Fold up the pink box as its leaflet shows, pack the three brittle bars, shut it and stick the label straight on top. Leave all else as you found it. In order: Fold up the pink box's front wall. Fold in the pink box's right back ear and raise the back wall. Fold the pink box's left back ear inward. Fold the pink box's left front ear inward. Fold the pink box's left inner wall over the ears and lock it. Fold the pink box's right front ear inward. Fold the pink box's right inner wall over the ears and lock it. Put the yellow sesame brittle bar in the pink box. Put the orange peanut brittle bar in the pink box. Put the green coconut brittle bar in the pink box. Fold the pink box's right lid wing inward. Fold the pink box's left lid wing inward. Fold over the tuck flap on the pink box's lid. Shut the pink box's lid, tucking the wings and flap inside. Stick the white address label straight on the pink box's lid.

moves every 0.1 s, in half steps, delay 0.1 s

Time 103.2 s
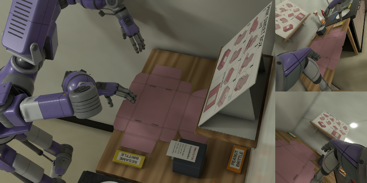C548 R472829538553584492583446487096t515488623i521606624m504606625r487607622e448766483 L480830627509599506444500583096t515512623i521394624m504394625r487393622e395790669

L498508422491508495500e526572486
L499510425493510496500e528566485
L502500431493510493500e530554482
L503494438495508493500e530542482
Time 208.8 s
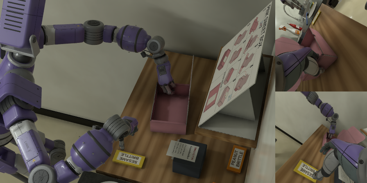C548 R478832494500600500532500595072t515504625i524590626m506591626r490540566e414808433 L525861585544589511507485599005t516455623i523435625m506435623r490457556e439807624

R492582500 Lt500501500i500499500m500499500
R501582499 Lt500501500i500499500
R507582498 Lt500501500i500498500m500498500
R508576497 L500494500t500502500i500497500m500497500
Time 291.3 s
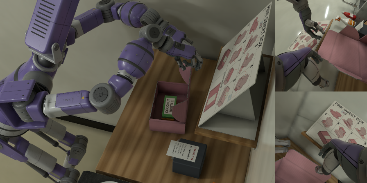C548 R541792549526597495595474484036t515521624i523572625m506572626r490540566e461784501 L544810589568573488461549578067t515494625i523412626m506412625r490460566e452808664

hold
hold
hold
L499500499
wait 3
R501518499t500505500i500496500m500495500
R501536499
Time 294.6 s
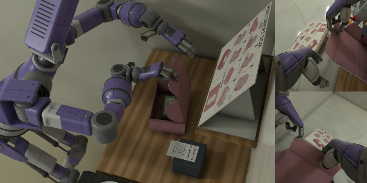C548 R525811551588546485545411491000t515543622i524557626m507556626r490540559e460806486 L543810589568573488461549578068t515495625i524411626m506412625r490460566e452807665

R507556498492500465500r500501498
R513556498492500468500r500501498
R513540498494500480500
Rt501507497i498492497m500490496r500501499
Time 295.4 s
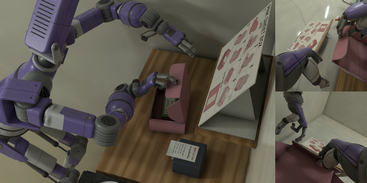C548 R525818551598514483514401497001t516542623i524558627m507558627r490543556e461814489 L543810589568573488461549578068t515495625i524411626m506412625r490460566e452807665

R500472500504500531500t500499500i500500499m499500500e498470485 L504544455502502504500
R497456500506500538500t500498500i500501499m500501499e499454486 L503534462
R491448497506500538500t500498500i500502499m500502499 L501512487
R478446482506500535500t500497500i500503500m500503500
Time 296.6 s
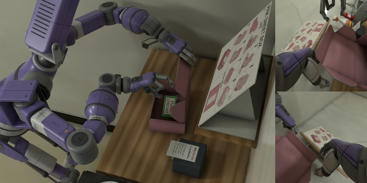C548 R515805526577563488564425518062t515508625i524586625m507586626r490540565e437795453 L544816583566574488461548579068t515495625i524411626m506412625r490460566e455810662

R514504456476476514500r500500501
R537510475476476514500
R556514492478478515500
R567520505477476516500e519476518
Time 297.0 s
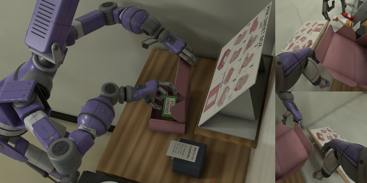C548 R519807518572569489566437541068t515505624i524588625m506588625r490540566e431793449 L543816583566574488461548579068t515495625i524411626m506412625r490460566e455810662

R564522510476478514500e526474524
R553534525482484511500e537488531
R540546540489490506500e544500538
R523538535494494503500e529506524
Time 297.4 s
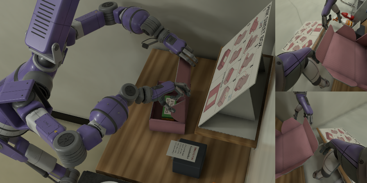C548 R531813522567574488565451558068t515505624i524588625m507588625r490540566e438789455 L544816583566574488461548579068t515495625i524411626m506412625r490460566e455810662

R511520518
R503504506
hold
hold
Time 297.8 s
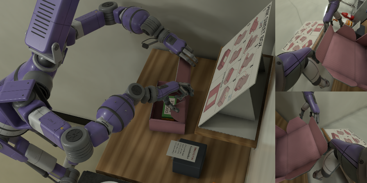C548 R533817526566574488564452561068t515505624i524588625m507588625r490540566e440790457 L544816583566574488461548579068t515495625i524411626m506412625r490460566e455810662

hold
R498504511 L494502486
R497506524 L488504475
R500506533499500499500 L489506468499500499500
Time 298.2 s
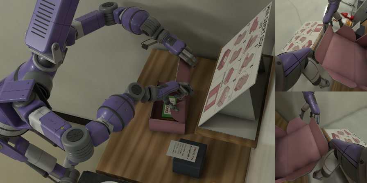C548 R533817528566574488564452560068t515505624i524588625m507588625r490540566e442791458 L542817580566574488461548579068t515495625i524411626m506412625r490460566e455810661

R504504531 L492506471
R505506527 L495506473
R504508523t500501500 L496508477
R503514514 L499512486t500496500m500502500
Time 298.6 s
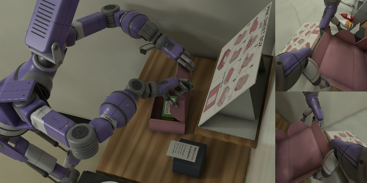C548 R534818533567573488564452561069t515504624i524588625m507588625r490540566e444791461 L541818575567573488461548579068t515495625i524411626m506412625r490460566e457812659

R500518506 L498516496t501491500i499503500m500505499r500500498
R492518503498500496500t501502501 L490516502498500496500t501485500i499505500m500507499r500500497
R480516504500500492500 L480514504500500492500t502501500i500500499m500498500r500500501
R473514505500500489500t502503501 L476510502500500489500t502505500r500500502
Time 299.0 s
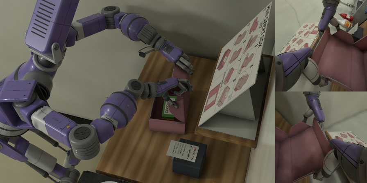C548 R533820534568572487563451561069t513504624i524588625m507588625r490540566e445793461 L540821575568572488462549578057t514488625i523414626m506417625r490460564e457814659

R475512504500500489500 L475510504497500489500t502508500i501497500e481512518
R475512504498500487500t503502500e494518492 L475508504497500489500t502505499i500499500
R473510505498500487500t502502500i500498500m500498500e494516492 L475508507498500490500t502503500
R473512505497500489500t502506500i500495500m500496499r500500498e494516492 L475508504498500487500
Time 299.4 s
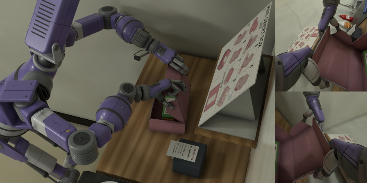C548 R528822535574566486558447562067t514506625i524588625m507588625r490541566e444798459 L535822575574566487467553578070t515497624i524411625m506412625r490460566e453816663

R475514504498500490500t502508500i500495500m500495499r500500497 L476510505498498487500t501500500
R475514504500500489500t501505500i500497500m500498500 L475512504497500489500t501498500
R473514505500500489500t501504500i500496500m500498500r500500497 L475514504498500490500
R475514507497500489500m500498500r500500497 L477512504498500490500t501497500
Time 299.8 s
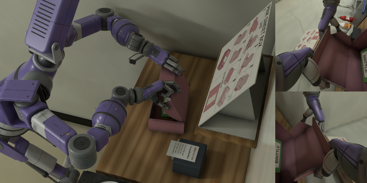C548 R522824536580559486553443562060t514509625i524585625m506584625r490541563e443803457 L529824576580559486472557577070t515497624i524412625m506412625r490460566e447822666

R476516505497500489500t501502500 L477514504498500490500t501497500
R477518504497500489500t501501500i500498500r500500499 L477516504498500487500t501496500
R477518504497500489500i500499500m500501500r500500501 L477516504498500487500
R477520504497500489500t501500500r500500502 L477518504498500490500
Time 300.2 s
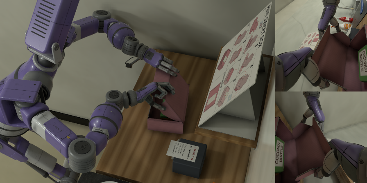C548 R517827537584552485548440564059t514509625i523583625m506582625r490541561e442808457 L524827577584552485477561576068t515496624i524412625m506412625r490460566e442827668

R477522504500500489500 L479518502498500490500t501497501
R480522504500500489500r500500502e497524500 L479518502498500487500
R480522504497500489500t501500500e499520501 L480520504498500487500
R482522502497500489500e497520500 L482520502497500489500
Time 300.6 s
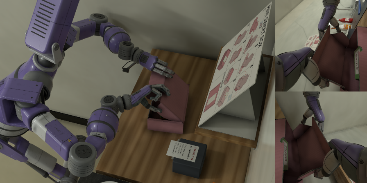C548 R514830538588545485544437564060t514508625i523584625m506583625r490541563e441812457 L521830578588545484481563575067t515494625i524412625m506412625r490460566e438831669

R483522503498500490500r500500501 L485520502498498490500
R487516502498500493500 L489514500
hold
R500502500 L500500500
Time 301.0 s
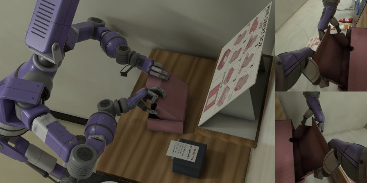C548 R511833538590540484540435565061t514508624i523584625m506583625r490541564e441816457 L518833578590540484484565575067t515494625i524412625m506412625r490460566e434837669

hold
L499498504t501502499i500497500m500497500
L491488530499498504500
L485478554497496509500t501502499
L486478547494490519500t500502500e482436538
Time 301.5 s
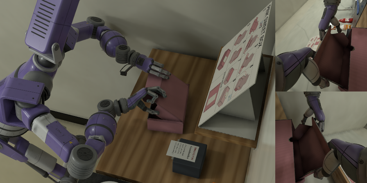C548 R511833538590540484540435565061t513508624i523584625m506583625r490541564e441816457 L517832581590541485483565574070t516495624i524410625m506410625r490460566e432835671

L494482524494484527500e508450515
L502484510493482531500
L502486507494480533500t499500500
L500488506494480533500
